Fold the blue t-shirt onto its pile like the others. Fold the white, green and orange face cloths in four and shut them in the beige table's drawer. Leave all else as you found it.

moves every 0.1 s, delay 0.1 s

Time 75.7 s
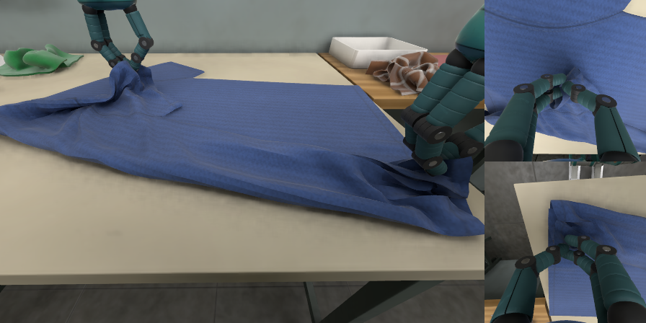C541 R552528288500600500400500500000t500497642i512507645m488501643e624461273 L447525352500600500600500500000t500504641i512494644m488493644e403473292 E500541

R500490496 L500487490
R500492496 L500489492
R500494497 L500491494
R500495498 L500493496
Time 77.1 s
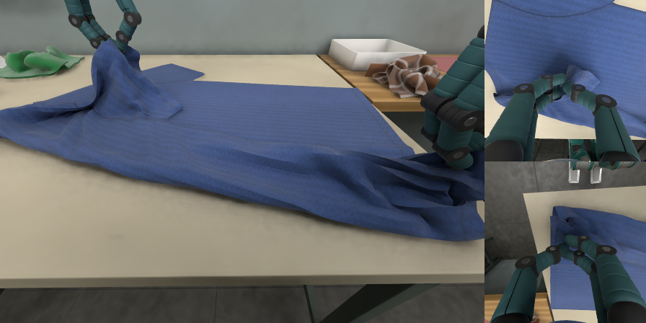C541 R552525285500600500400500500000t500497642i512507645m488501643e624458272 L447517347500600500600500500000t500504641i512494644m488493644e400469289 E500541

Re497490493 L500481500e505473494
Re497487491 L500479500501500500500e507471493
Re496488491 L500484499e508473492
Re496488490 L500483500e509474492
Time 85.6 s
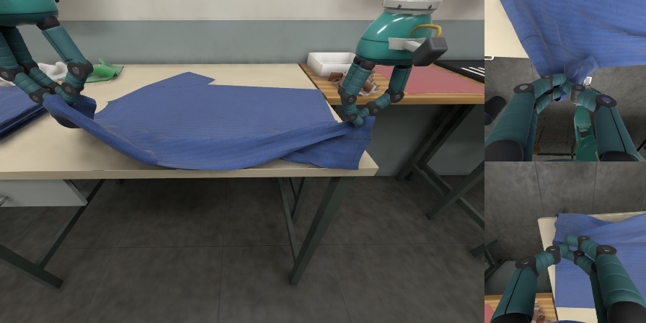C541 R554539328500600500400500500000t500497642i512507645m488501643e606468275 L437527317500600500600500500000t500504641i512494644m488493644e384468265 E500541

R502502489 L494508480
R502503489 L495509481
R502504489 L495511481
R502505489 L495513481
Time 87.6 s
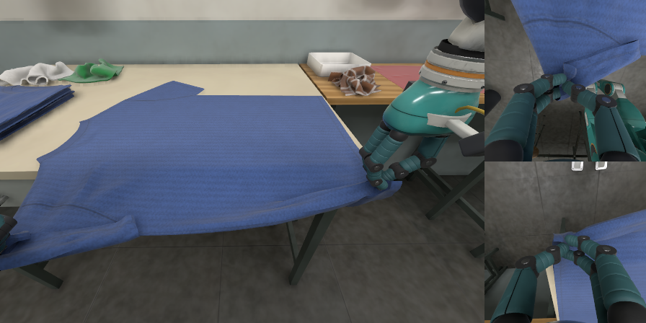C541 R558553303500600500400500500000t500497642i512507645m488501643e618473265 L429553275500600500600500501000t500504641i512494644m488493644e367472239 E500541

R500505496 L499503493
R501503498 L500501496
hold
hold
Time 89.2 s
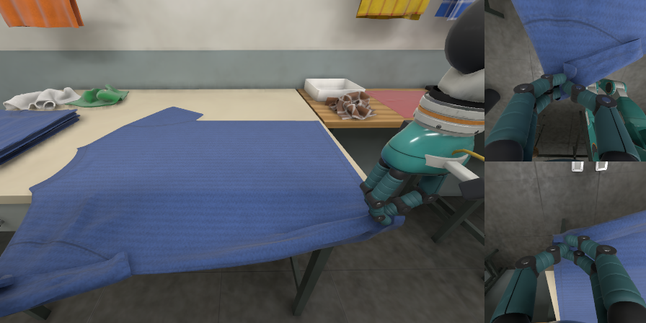C535 R558557300500600500400500500000t500497642i512507645m488501643e618476263 L428556271500600500600500501000t500504641i512494644m488493644e367474236 E500535

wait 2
R500498500 L500496503
R500497501 L500492507
R500496503 L500487512
R500495504 L500483515
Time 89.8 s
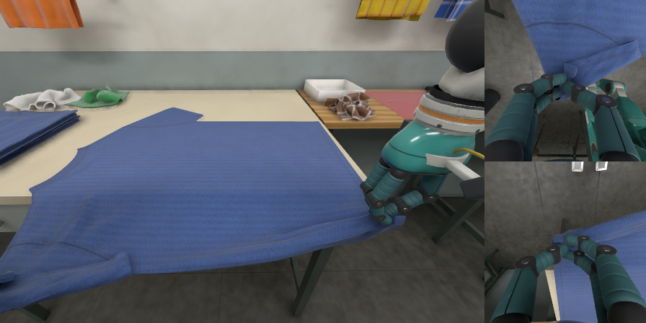C535 R558557300500600500400500500000t500497642i512507645m488501643e618476263 L429554272500600500600500501000t500504641i512494644m488493644e367473237 E500535

R500494504 L500482516
R501495504 L500483516
R501495505 L501483517
R500494505 L501483517
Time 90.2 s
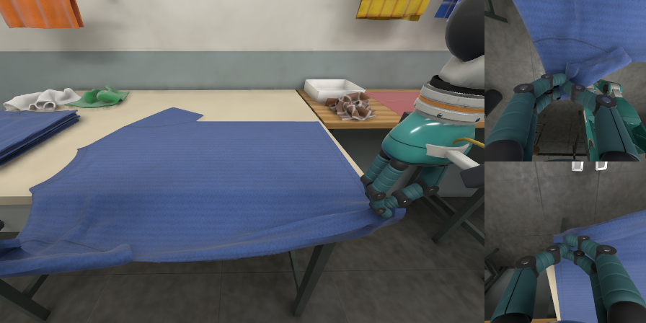C535 R558554302500600500400500500000t500497642i512507645m488501643e618475263 L429547279500600500600500501000t500504641i512494644m488493644e368470240 E500535

R500494505 L500483517
R500495505 L500484517
R501496505 L501485518
R501496505 L501485518e505494510
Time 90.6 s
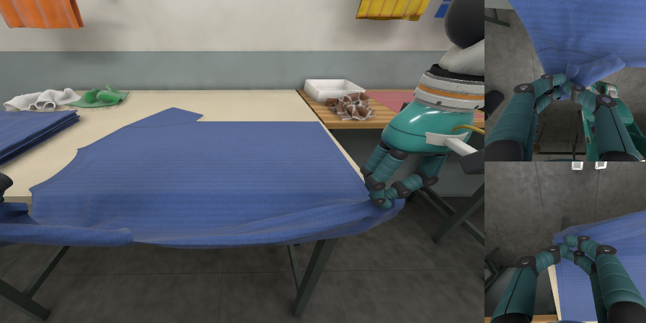C535 R558552304500600500400500500000t500497642i512507645m488501643e618473264 L429539287500600500600500501000t500504641i512494644m488493644e369468243 E500535

R500495505 L501484518
R500495505 L500484518
R500495505 L500485518
R500495506 L501484518
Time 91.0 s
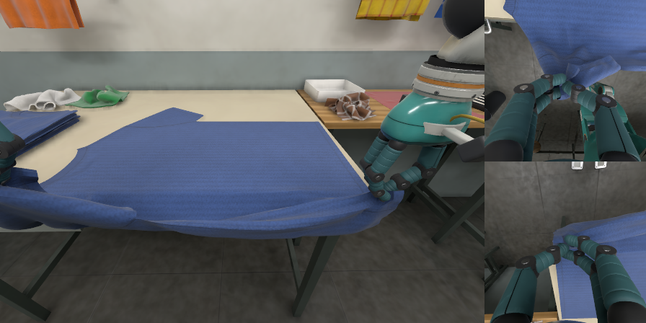C535 R559550307500600500400500500000t500497642i512507645m488501643e617473265 L429533295500600500600500501000t500504641i512494644m488493644e372467248 E500535

R500495506 L501484518
R500495506 L501485519
R501496507 L501487520
R501497507 L501488520
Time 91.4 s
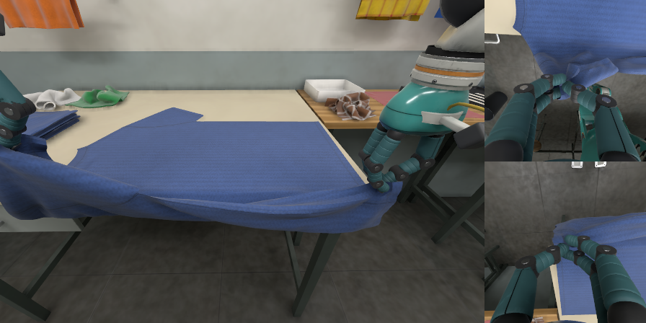C535 R559548309500600500400500500000t500497642i512507645m488501643e616472266 L429526303500600500600500501000t500504641i512494644m488493644e375465252 E500535

R500497508 L501491521
R500498508 L501494523501501500500
R501500508 L501500523502501500500
R501502509 L501505522503500500500
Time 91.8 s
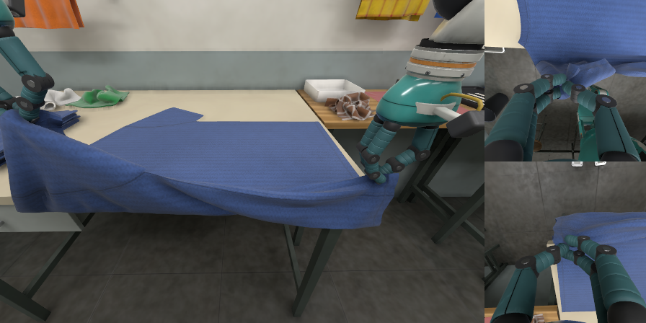C535 R559547313500600500400500500000t500497642i512507645m488501643e615472267 L430522312500600500600500500000t500504641i512494644m488493644e379466258 E500535

R500504509 L501510521503500500500
R500505508 L501512520503500500500
R501505507 L501514519503500500500
R501506507 L501516518503500501500
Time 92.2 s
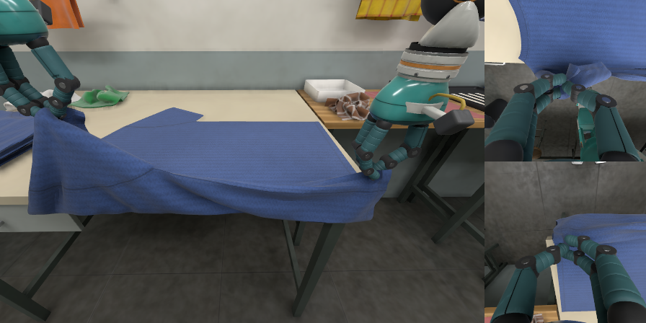C535 R559548316500600500400500500000t500497642i512507645m488501643e613473268 L430526322500600504600500500000t500504641i512494644m488493644e383468262 E500535

R500506507 L501516517503499500500
R500506507 L501516516503500500500
R500506507 L501516517503500500500
R501506507 L501517517503500500500
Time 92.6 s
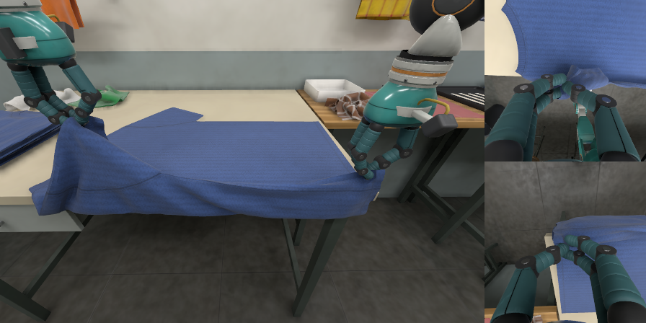C535 R559551320500600500400500500000t500497642i512507645m488501643e611474270 L431533330500600507600500500000t500504641i512494644m488493644e386472265 E500535

R501506507 L501516517503500500500
R500506507 L501515518503500500500
R500506507 L501515518504500500500
R500505507 L501515519505500500500
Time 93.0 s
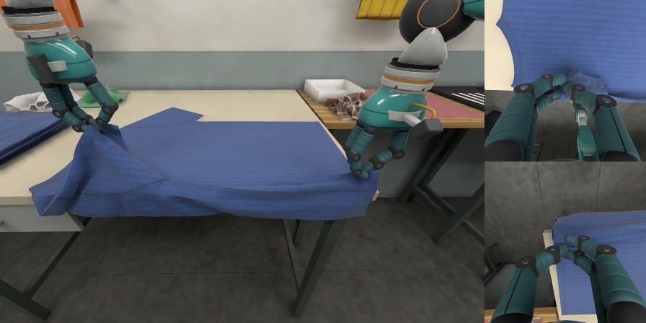C535 R560553323500600500400500500000t500497642i512507645m488501643e609476271 L431540337500599511600500500000t500504641i512494644m488493644e391476269 E500535

R500505507 L501514519505500500500
R500505507 L501514518505500500500
R501505507 L500514518505499500500i500516492
R501505507 L501515518505500500500
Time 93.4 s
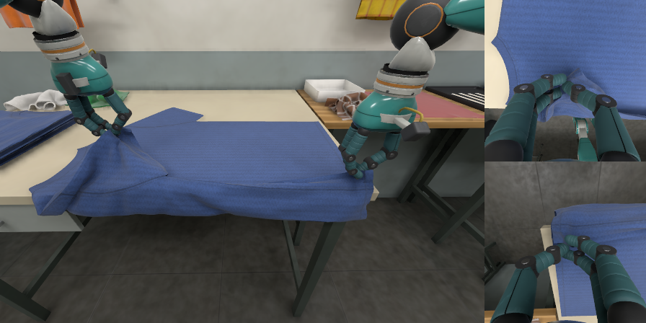C535 R560556326500600500400500500000t500497642i512507645m488501643e607478272 L431546346500598518600500500000t500504641i512494644m488493644e395480271 E500535

R500505507 L501515519505500501500
R500506507 L501514518505500500500
R501505507 L501514519505500500500
R501505507e495499504 L500514518504500500500
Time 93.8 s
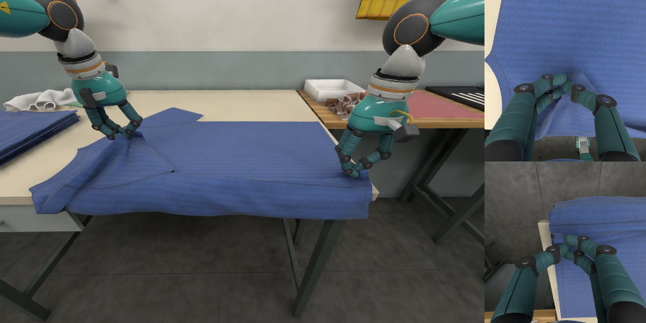C535 R560558329500600500400500500000t500497642i512507645m488501643e605480273 L432553354500597525600500500000t500504641i512494644m488493644e400484273 E500535

R500504506 L500512515504500500500
R500503505 L500509512504499500500
R500502504 L501507509
L501505506502500500500
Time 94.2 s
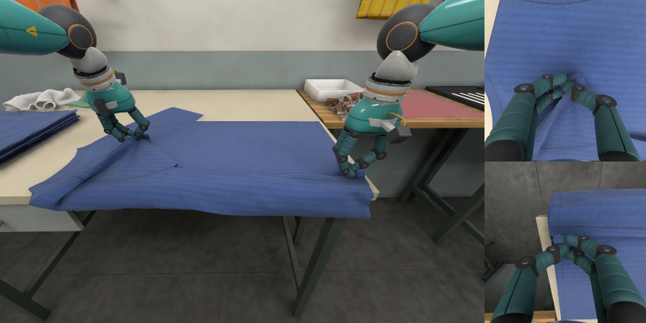C535 R560560332500600500400500500000t500497642i512507645m488501643e603480275 L432558361500595530600500501000t500504641i512494644m488493645e405487276 E500535

R500501501 L500502503
hold
hold
hold
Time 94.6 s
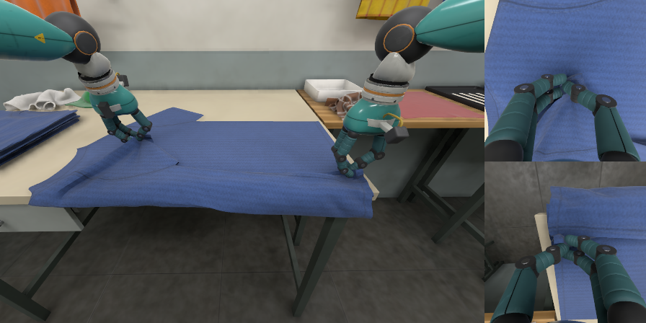C535 R560560332500600500400500500000t500497642i512507645m488501643e602480275 L432559363500595532600500500000t500504641i512494644m488493645e407488276 E500535

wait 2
R500498502
R501496504
R500495506
R500495508 L500501501
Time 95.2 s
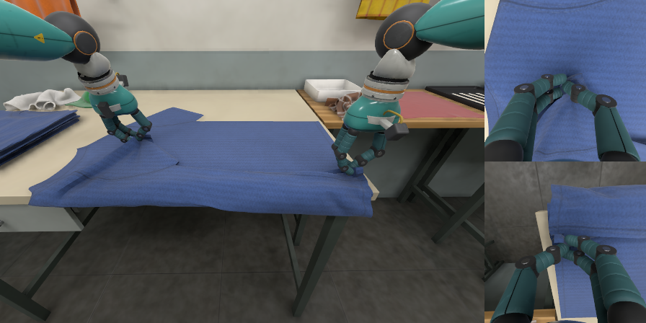C535 R560559333500600500400500500000t500497642i512507645m488501643e602480275 L432559363500595532600500501000t500504641i512494644m488493645e406488276 E500535

R501496510
R501499510 L501501500
R500502510
R500503510 L500501500
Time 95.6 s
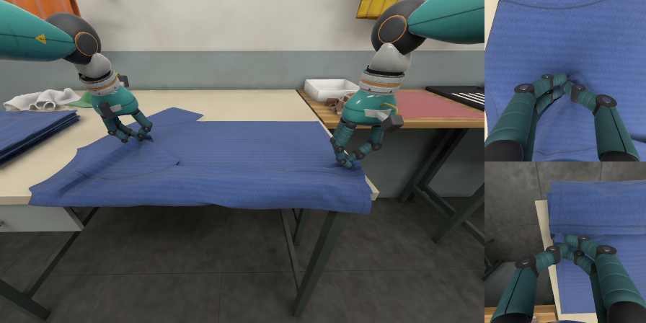C535 R560558338500600500400500500000t500497642i512507645m488501643e599479277 L432560363500595532600500501000t500504641i512494644m488493645e407488276 E500535

R500504508 L499501500
R501504506 L500501500
R500504504
R500503502
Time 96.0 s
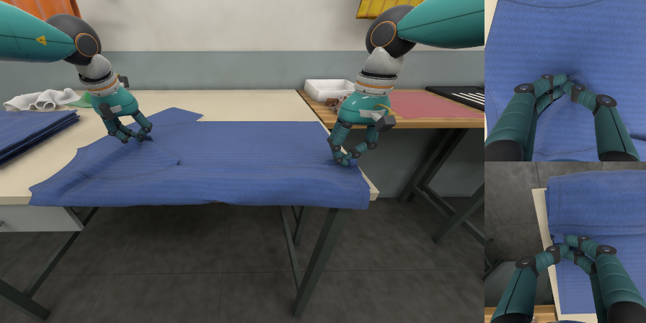C535 R560560341500600500400500500000t500497642i512507645m488501643e596481278 L432560363500595532600500501000t500504641i512494644m488493645e407488276 E500535

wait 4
Rt500517490i500483492m500489494 Lt500485492i500513494m500514493
Rt500508496i500490496m500496498 Lt500488494i500510496m500512495
Rt500494503i500501501m500508503 Lt500490495i500509496m500511495
Rt500490504i500505502m500511504 Lt500497499i500503499m500505498
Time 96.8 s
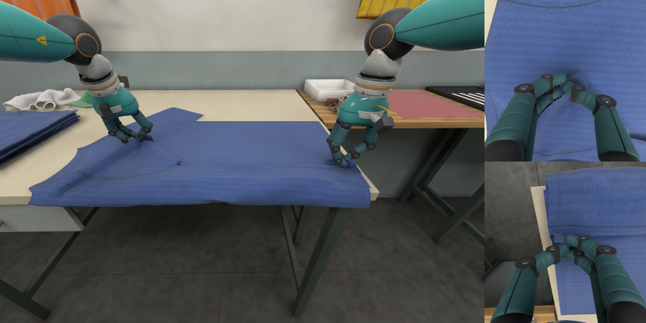C535 R560560341500600500400500500000t500497642i512507645m488502643e595481278 L432560363500595532600500501000t500504642i512494644m488493645e407488276 E500535

R500500501t500489504i500505502 Lt500506503i500497502m500498501
Rt500491502i500505501 Lt500509503i500494502m500495501
Rt500497500i500502500 Lt500509504
Rm500501500 Lt500506502i500496501m500496501
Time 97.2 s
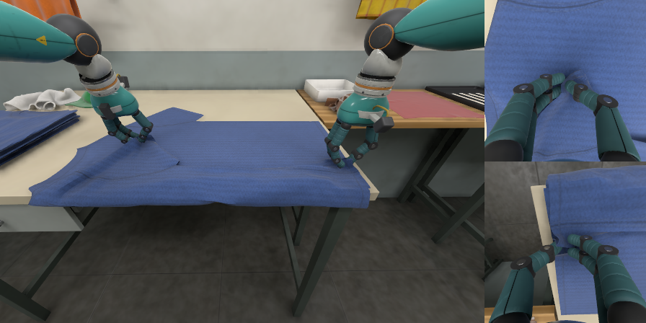C535 R561560341500600500400500500009t500486646i512512647m488511647e595481279 L432560363500595532600500501003t500510644i512490646m488490646e407488276 E500535

Rt500499500i500502500m500503500 Lt500505501i500496501m500496501
Lt500503500i500497500
hold
Lm500499500
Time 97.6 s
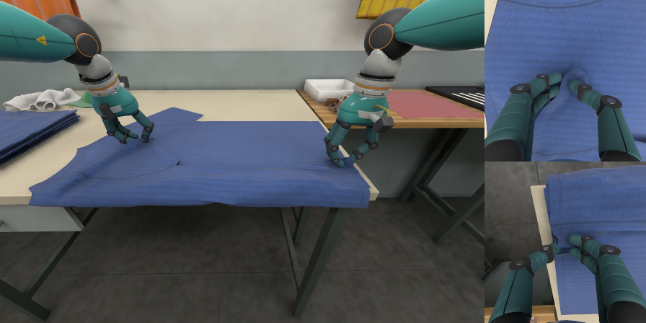C535 R560560341500600500400500500012t500485646i512514647m488514647e595481279 L432560363500595532600500501013t500516646i512486647m488486647e407488276 E500535

Rt500497500i500503500m500503500 Lt500502500i500497500m500497500
R500499500
Lt500502500
hold
Rt500497500i500503500m500504500 L500499500t500503500i500497500m500497500
Ri500503500m500503500 Lm500497500
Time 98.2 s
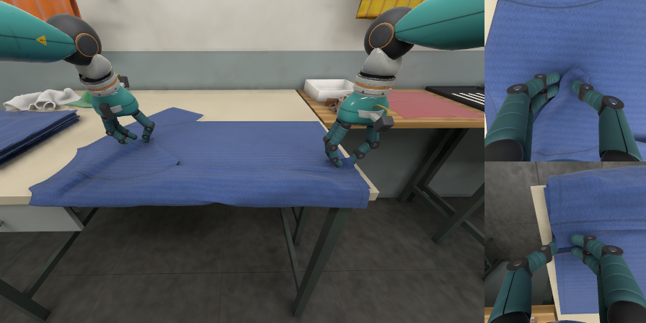C535 R560560341500600500400500500017t500482646i512517647m488516647e595481279 L432560363500595532600500501018t500518646i512483647m488483647e407488276 E500535

hold
hold
R500499500t500497500i500503500m500503500 L500500500499500500500t500503500i500497500m500497500
R500498500 L500499500
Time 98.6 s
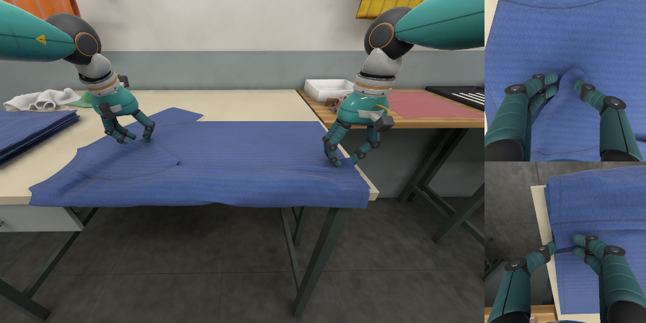C535 R560560341500600500400500500023t500479646i512519647m488519647e595481279 L432560363500595531600500501023t500520646i512481647m488481647e407488276 E500535

R500493502t500497500i500503500m500503500 L500493499498500500500t500503500i500497500m500497500
R500485506 L500484497496500500500
R500478509i500502500m500502500 L500478496495500500500m500498500
R500477509t500499500 L500477495496500500500t500501500i500499500
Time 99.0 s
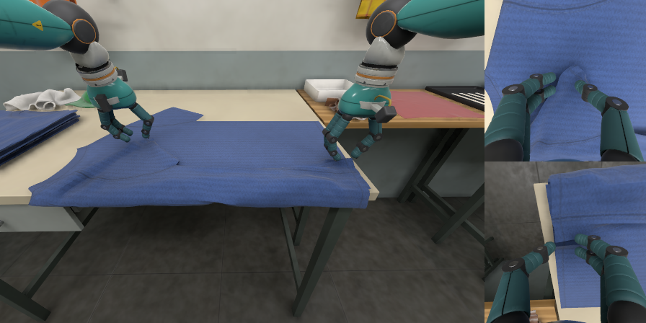C535 R560555343500600500400500500029t500476646i512522647m488522647e595479279 L432555362500596527600500501029t500524646i512478647m488478647e407486277 E500535

R500478509 L500478494496500500500t500501500i500499500
R500478509 L500477495497500500500
R500479508 L500479496497501500500
R500483507 L500483496
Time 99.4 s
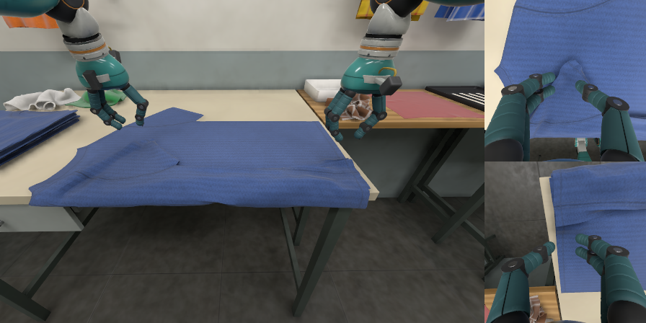C535 R560545347500600500400500500031t500476646i512523647m488524647e593475281 L432545359500597522600500501031t500524646i512477647m488477647e405480277 E500535

R499488505 L500487497498500500500
R499491504 L500491498
R500495502 L500495499499500500500
R500498501 L500498500
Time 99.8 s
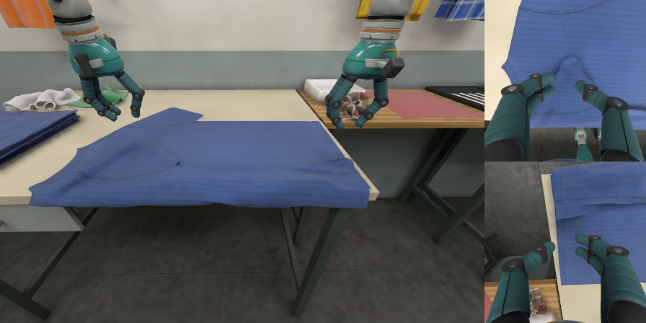C535 R560540349500600500400500500031t500475646i512524647m488524647e591472282 L432540358500598520600500500031t500525646i512477647m488476647e404477278 E500535

hold
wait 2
B503500500
B513500500
B527500500
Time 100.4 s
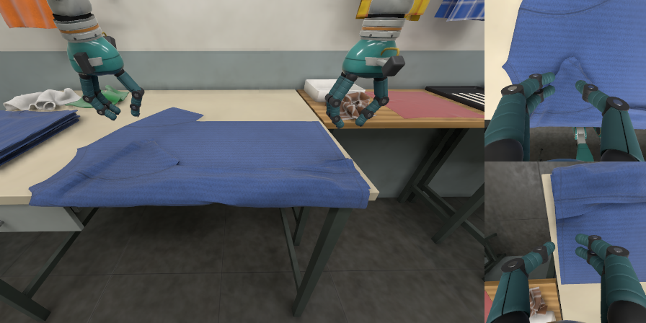C535 R560540349500600500400500500031t500475646i512524647m488524647e591472282 L432540358500598520600500500031t500525646i512477647m488476647e404477278 E500535

B540499501
B550499501
B557499501
B560499501
